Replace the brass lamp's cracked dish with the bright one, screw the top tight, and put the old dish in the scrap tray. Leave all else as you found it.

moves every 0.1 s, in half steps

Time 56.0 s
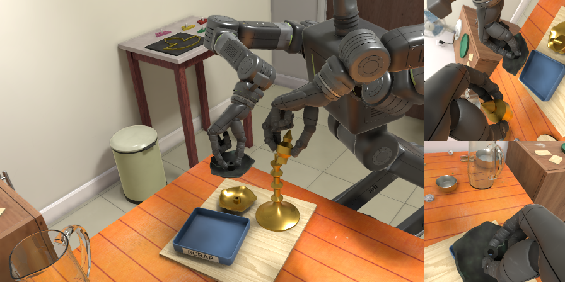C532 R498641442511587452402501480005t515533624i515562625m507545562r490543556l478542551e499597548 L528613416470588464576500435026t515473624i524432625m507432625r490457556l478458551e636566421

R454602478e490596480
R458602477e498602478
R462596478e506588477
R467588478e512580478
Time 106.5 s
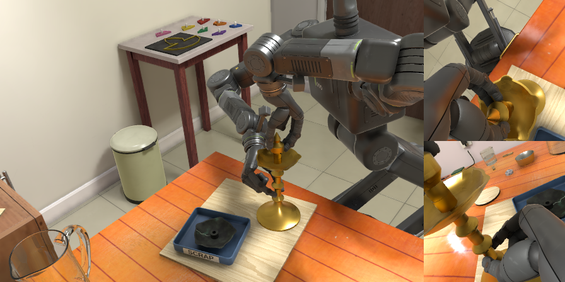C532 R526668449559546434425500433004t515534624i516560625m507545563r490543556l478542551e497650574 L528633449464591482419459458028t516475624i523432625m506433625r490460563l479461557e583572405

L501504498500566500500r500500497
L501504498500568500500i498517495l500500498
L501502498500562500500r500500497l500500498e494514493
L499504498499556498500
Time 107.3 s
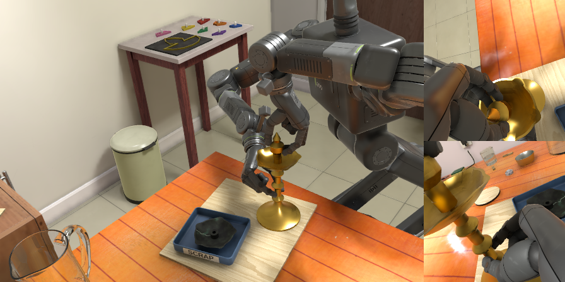C532 R526668449559546434425500434004t515534624i516560625m507545563r490543556l478542551e497650574 L528633448461591514414459530027t516474624i524432625m505433625r490459557l479459552e583576403

L498502499498554499500e496514493
L498502499498554499500
L496504499500554500500t502469488r500499499
L496504499500552500500
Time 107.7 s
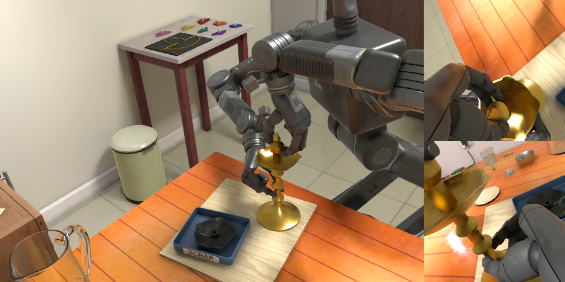C532 R526668449559546434425500434003t515534624i516560625m507545563r490543556l478542551e497651574 L528633448469591527431459560027t515474624i524432625m505433625r490458557l478458551e583578402

L496502499500552500500
L496502501499554498500
L496502501498554499500
L496502501498554501500
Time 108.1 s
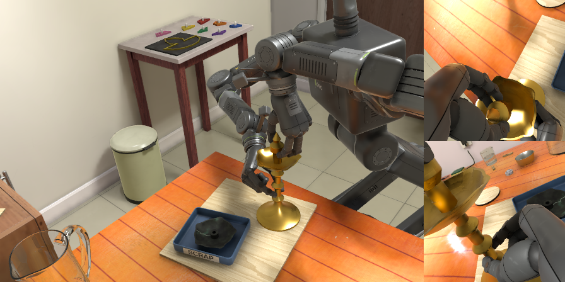C532 R526668449559546434425500434003t515534624i516560625m507545563r490543556l478542551e497651574 L528633448481591536456459580027t517474624i524432625m505433625r490458556l478458551e584580401

L494504502500554500500e502516491
L494504502500554500500
L494502502498552501500
L495502504498542501500t497469489r500499500
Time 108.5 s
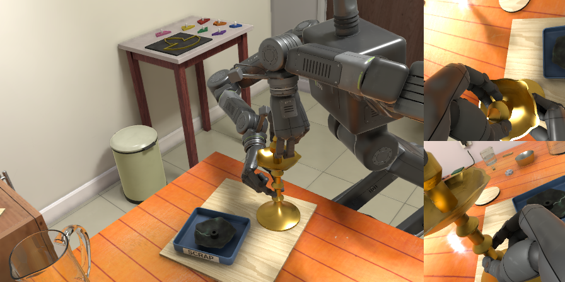C532 R526668449559547434425499434003t515534624i516560625m507545563r490543556l478542551e497650574 L528633447494591541487459590026t520474624i523432625m505434625r490458556l478458551e585582399

R499498502500500500500 L501498502500490500500
hold
hold
R501500502
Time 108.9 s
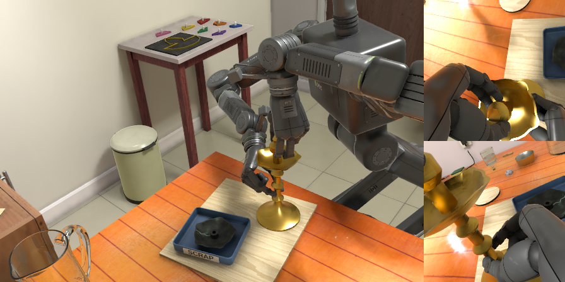C532 R526668449559546434425500434004t515534624i516560625m507545563r490543556l478542551e497650574 L527633447493591541483459589027t517475624i524432625m505434625r490457556l478458551e585582400

hold
L499500504500502500500t498468488m501513495
L499500504500506500500
L499502502500510500500
L499502502500514500500
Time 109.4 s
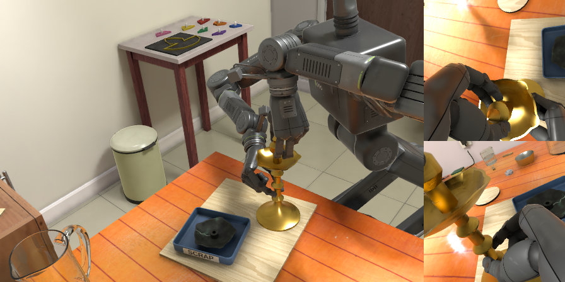C532 R526668449559546434425500434004t515534624i516560625m507545563r490543556l478542551e497650574 L527633447494591541486459590027t517475624i524432625m506434625r490457556l478458551e585582400

L499502502500516500500t497469488
L499502502498514501500
L499500502498512501500
R501498502 L501498502500498500500t495468488
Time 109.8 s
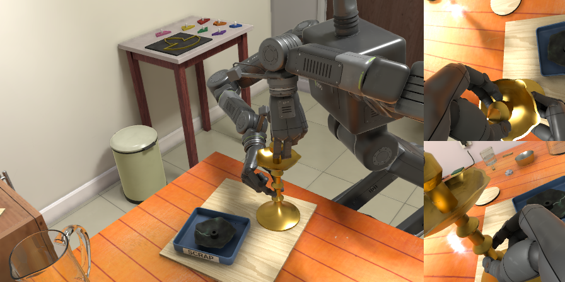C532 R526668449559546434425500434004t515534624i516560625m507545563r490543556l478542551e497650574 L527633447498591541493459591027t518475624i524432625m506434625r490457556l478458551e585582399

hold
hold
hold
hold
L501500504498498501500t496480494i499510497m500508497
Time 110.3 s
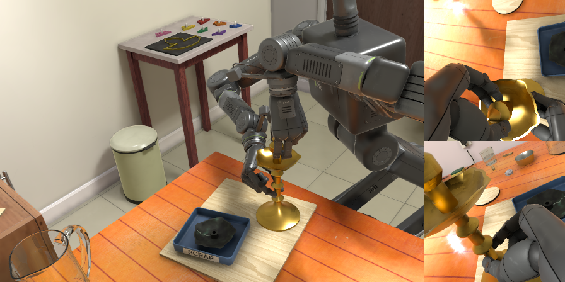C532 R526668449559547434425500434004t515534624i516560625m507545563r490543556l478542551e497650574 L527633447496591541490458590027t518475624i524432625m506434625r490457556l478458551e585582399

L501500504498492501500t499497500i500502500m500501500
L501500504499490502500t500501500i500499500m500499500
L499500504499490502500t500501500i500499500m500499500
L500500506t500501500i500498500m500498500
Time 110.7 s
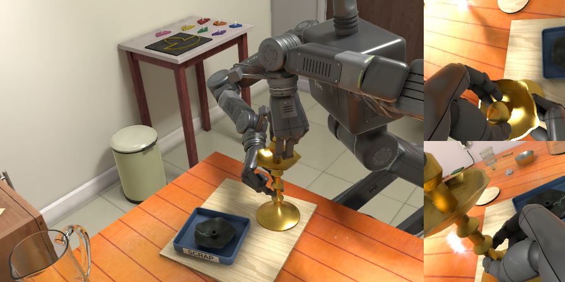C532 R526668449559547434425500434004t514534624i516560625m507545563r490543556l478542551e497650574 L527633447493591540484459590031t517477624i524430626m505432625r490457556l478458551e585581400

L502500506500496500500t500502500i500497500m500498500
L514498506501496498500t500507500i500492500m500492500r500501502l500501502
L532492510t499511500i500488500m501486500r500503504l501502503
L552482522505500494500t498511500i500489500m501487500r500502507l501502505
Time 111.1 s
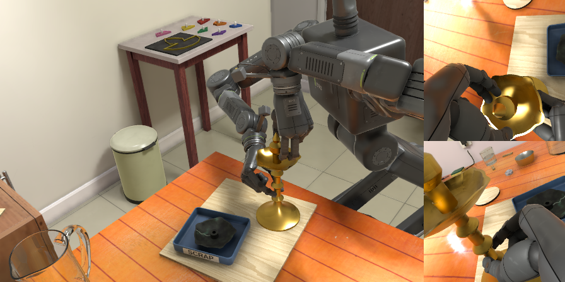C532 R526668449559546434425500434004t514534624i516560625m507545563r490543556l478542551e497650574 L531632449493591541482459589050t517485625i524420626m506421626r490459559l479460553e586581400

L565474538506500492500i500494500l500501504
Rt500517494 L568468562507500490500t499503500m500498500r500500504e505478511
L564462584507500490500l500500502e492460523
L558460592509502489500r500500502e486450531
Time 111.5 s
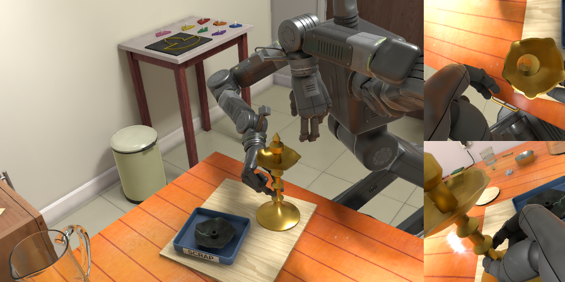C532 R526668449559547434425500434004t515534624i516560625m507545563r490543556l478542551e497650574 L544626462499589545479455587059t515490625i524417626m506417625r490459564l478460557e588577402

L554462586507502490500r500500502l501500502e489448534
L542470565506500492500
L529480544505500494500
L515488523
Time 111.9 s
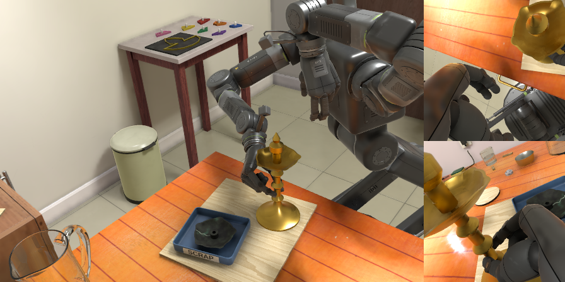C532 R526668449559547434425500434004t515534624i516560625m507545563r490543556l478542551e497650574 L552621473503587548477453585059t515490625i524417626m506417626r490459566l479460559e586568408

hold
L501498504501500498500
hold
hold
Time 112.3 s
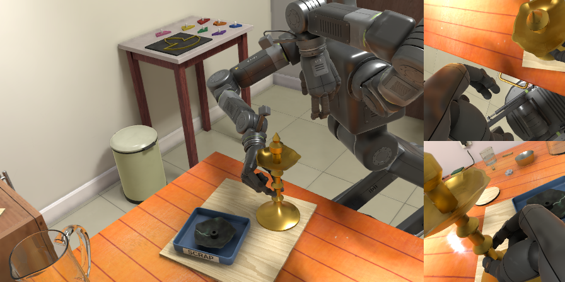C532 R526668449559547434425500434005t515533624i515561626m507545563r490543556l478542551e497650574 L552620474504587549476453585059t515490625i524417626m506417626r490459566l479460559e586568408

Rt500508498i501492498
Rt500501500i500499500
R501498502t500499500i500501500
Rt500499500i500501500
Rt500498500i500502500
Rt500498500i500503500
Rt500491500i500509500m500499504r500498504l500499503
Rt500489500i500511500
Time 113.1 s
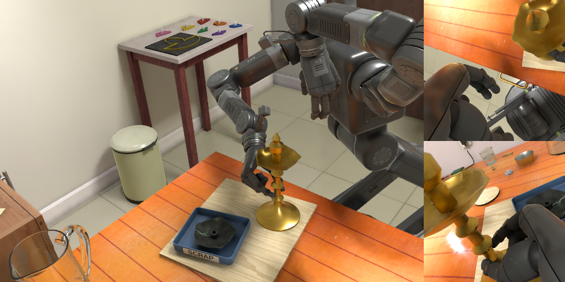C532 R526668449559547434425500434011t515529624i515565626m507545563r490543556l478541551e497650574 L552620474504587549476453585059t515490625i524417626m506417626r490459566l479460559e586568408

Rm500498507r500498507l501498506
Rt500495500m499499507l500499504
Rm499500506l500500503
Rm500501504r500500502l500500502
